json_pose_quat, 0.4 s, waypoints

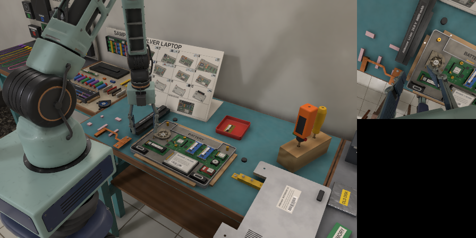R 431 57 62, 0 1 -100, 56 -83 -1, 68. Base. Camera -277 -503 709, 72 41 -56, 49 -87 -2
{"arm": {"position": [0.431, 0.057, 0.062], "rotation": [0.007, -0.957, -0.291, -0.001], "gripper": 0.068}, "base": [0.000, 0.000, 0.000]}

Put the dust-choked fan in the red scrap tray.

{"arm": {"position": [0.461, 0.025, 0.062], "rotation": [0.004, -0.997, -0.079, 0.000]}}
